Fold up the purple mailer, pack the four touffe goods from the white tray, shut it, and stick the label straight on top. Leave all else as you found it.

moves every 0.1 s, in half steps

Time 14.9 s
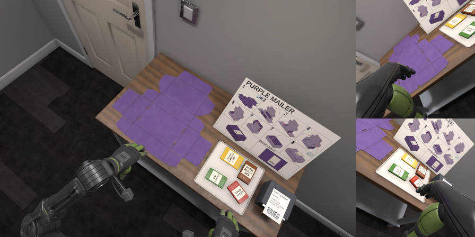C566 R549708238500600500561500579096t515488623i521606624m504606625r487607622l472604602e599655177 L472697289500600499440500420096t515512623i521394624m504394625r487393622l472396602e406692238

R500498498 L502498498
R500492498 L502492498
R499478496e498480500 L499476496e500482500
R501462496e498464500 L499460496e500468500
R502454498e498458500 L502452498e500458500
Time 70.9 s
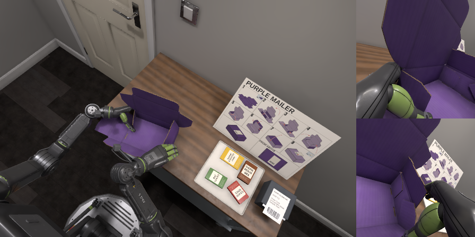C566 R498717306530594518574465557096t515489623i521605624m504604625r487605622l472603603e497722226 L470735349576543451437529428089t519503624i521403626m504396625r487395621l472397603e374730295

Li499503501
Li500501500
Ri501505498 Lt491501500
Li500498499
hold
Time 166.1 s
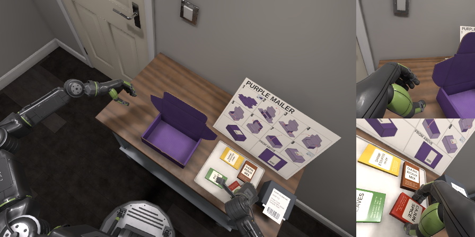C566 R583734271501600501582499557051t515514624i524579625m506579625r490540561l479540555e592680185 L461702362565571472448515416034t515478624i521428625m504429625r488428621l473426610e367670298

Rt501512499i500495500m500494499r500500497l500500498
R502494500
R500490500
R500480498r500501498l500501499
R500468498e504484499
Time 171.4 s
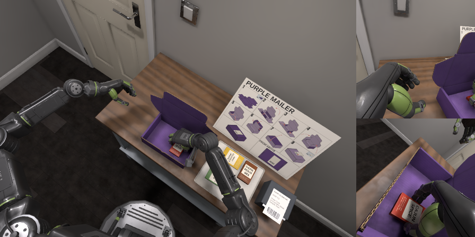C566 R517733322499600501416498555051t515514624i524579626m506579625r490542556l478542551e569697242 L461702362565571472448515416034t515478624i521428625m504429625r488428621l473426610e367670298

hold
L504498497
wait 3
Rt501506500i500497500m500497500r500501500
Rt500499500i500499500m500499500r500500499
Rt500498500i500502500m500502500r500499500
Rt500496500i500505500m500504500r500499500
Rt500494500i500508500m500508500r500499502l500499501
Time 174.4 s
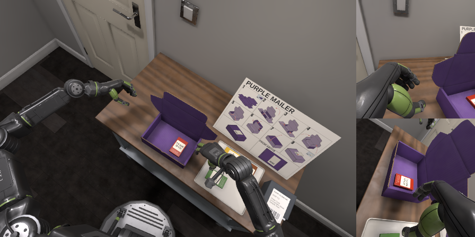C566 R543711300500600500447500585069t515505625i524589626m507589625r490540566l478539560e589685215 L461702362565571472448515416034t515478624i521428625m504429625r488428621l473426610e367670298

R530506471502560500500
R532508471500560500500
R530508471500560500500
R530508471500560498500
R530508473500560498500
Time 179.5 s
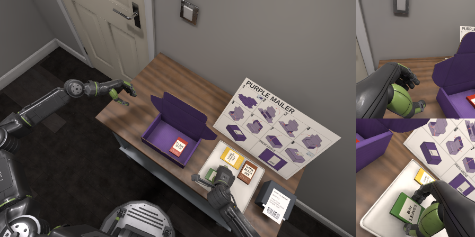C566 R560735286501600501553499585050t515513624i524578626m507578625r490540562l479540556e589690200 L461702362565571472448515416034t515478624i521428625m504429625r488428621l473426610e367670298

Rr500500497l500500498
hold
Rr500501497l500501498
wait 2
R500494498r500501498l500501498
R500488498
R500474498
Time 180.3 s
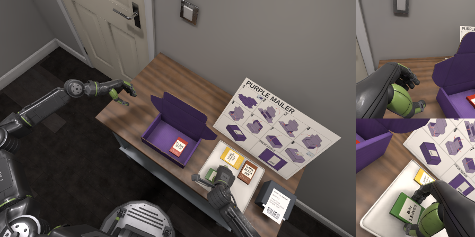C566 R560734286501600501553499585050t515513624i524578626m507578625r490541557l478541551e589690200 L461702362565571472448515416034t515478624i521428625m504429625r488428621l473426610e367670298

R500464498r499502499
R500462498
R500468500
R500480498
R500492498
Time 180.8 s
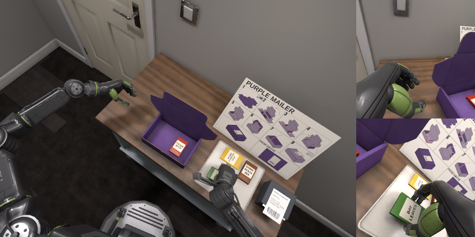C566 R560726286501600501553498585050t515513624i524578626m507578625r490543556l478542551e590688201 L461702362565571472448515416034t515478624i521428625m504429625r488428621l473426610e367670298

hold
hold
R496482501
R492462503500498500500
R483452511500488500500
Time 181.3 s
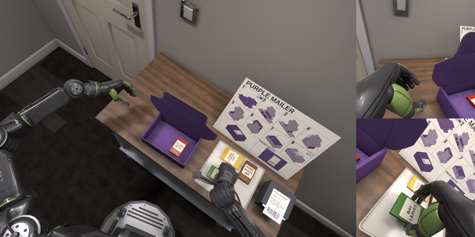C566 R558721287501600501551498586050t515513624i524578626m507578625r490543556l478542551e590687203 L461702362565571472448515416034t515478624i521428625m504429625r488428621l473426610e367670298

R476452516500476500500
R476466518500460500500
R476484518498446500500
R478490515498440502500
R480490517500438502500
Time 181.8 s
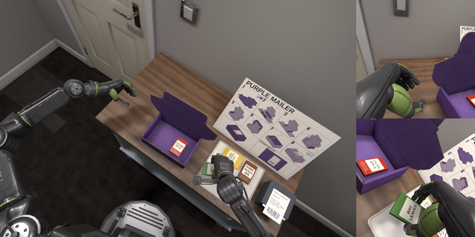C566 R552714292500600501508499600050t515513624i524578626m507578625r490543556l478542551e591684205 L461702362565571472448515416034t515478624i521428625m504429625r488428621l473426610e367670298

R480492517500436502500e502488502
R478492517500436502500
R478492517500438502500
R478492517500438500500
R478490517500438500500
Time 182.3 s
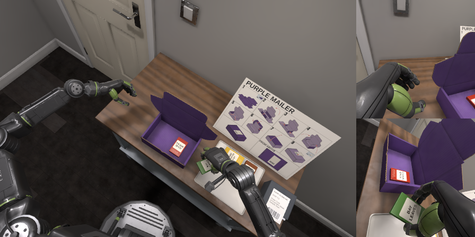C566 R546712298499600501450499587050t515513624i524578626m507578625r490543556l478542551e590683209 L461702362565571473448515416034t515478624i521428625m504429625r488428621l473426610e367670298

R476492518500438502500
R475492520500440502500
R469492523500446500500
R453496537500462500500
R435498552500480500500
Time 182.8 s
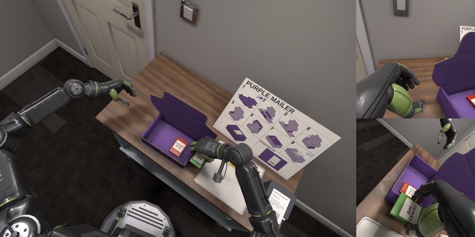C566 R536711306498600500417498556050t515513624i524578626m507578625r490543556l478542551e584686226 L461702362565571473448515416034t515478624i521428625m504429625r488428621l473426610e367670298

R422500562
R418502565
R429520553502500498500
R447538538
R470558518
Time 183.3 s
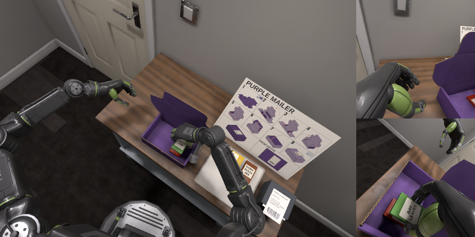C566 R517717321499600500416499554050t515513624i524578626m507578625r490543556l478542551e572688244 L461702362565571472448515416034t515478624i521428625m504429625r488428621l473426610e367670298

R489568506502500502500e490528497
R500560498
R503544495
R502528498
R502516498
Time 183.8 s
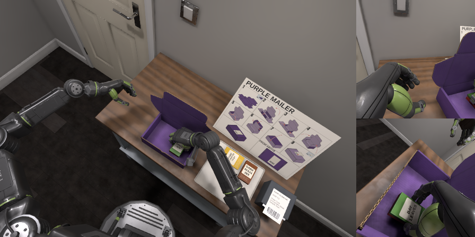C566 R517731322498600501416498554050t515513624i524578626m507578625r490543556l478542551e570695243 L461702362565571472448515416034t515478624i521428625m504429625r488428621l473426610e367670298

R500506498
hold
hold
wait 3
L504496497
hold
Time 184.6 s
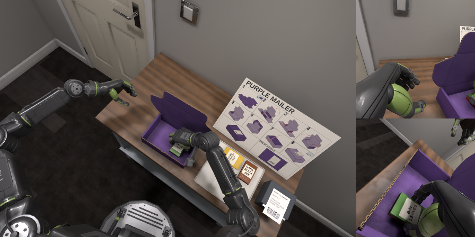C566 R517731322498600501416498554050t515513624i524578626m507577625r490543556l478542551e570695243 L461702362565571472448515416034t515478624i521428625m504429625r488428621l473426610e367670298

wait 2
Rt500506500i500497500m500496499
Rt501500500i500499500m500499500
Rt500498500i500502500m500502500
Rt500496500i500505500m500505500 L501498496
Rt500493500i500510500m500510500r500499502l500499501
Ri500508500r501497503l500500503
Rt500498500i500504500m500505500r500499505l500499503
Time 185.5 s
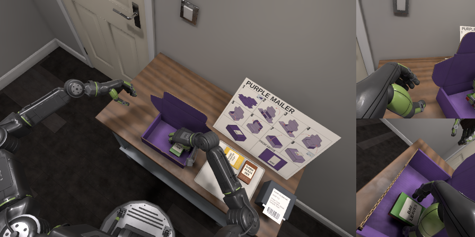C566 R517731322499600501416498554066t515506624i524586626m507586625r490542557l478541552e570695243 L461702362565571472448515416034t515478624i521428625m504429625r488428621l473426610e367670298

Rr500499503l501498506
Rt500502500r500501505
Rr500499505l500500503
R502490498r500499505l500500502
R502480498
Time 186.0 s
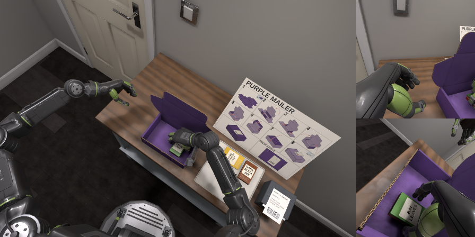C566 R517731322499600501416498554066t515506624i524587626m507587625r490541564l478540558e570695243 L461702362565571472448515416034t515478624i521428625m504429625r488428621l473426610e367670298

R502460498
R502430498l501500501
R511418490500502500500t500493500i500507500m499506500
R529428476500504498500
R550450458500506498500
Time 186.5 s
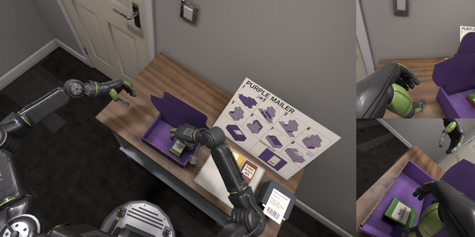C566 R519714320499600501417499555075t515502625i524592626m506592625r490540566l479539559e573688243 L461702362565571472448515416034t515478624i521428625m504429625r488428621l473426610e367670298

R572472441498508500500t500498500m500502500
R582488435498512500500e552488426
R580494438498518498500
R568498452500532498500
R556504468500546500500
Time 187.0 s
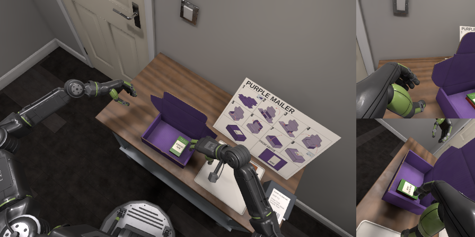C566 R540711304500600501428500569079t515500625i524594626m506593625r490540566l479539559e586685223 L462702362565571473448515416034t515478624i521428625m504429625r488428621l473426610e367670298

R549506477500556500500
R546506481500560498500
R546508481500562498500
R546508481500562500500
R546508481502562500500
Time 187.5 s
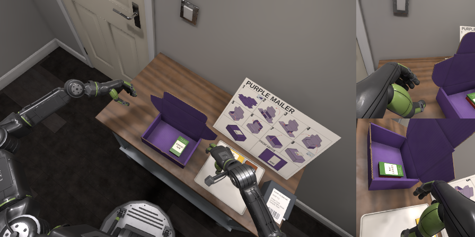C566 R553713299500600500476500597079t515500625i524594626m506593625r490540566l479539559e591683208 L462702362565571472448515416034t515478624i521428625m504429625r488428621l473426610e367670298

R544506481502562498500
R544508481500560498500
R546508483500560500500
R548512497502554500500
R549520519502544498500
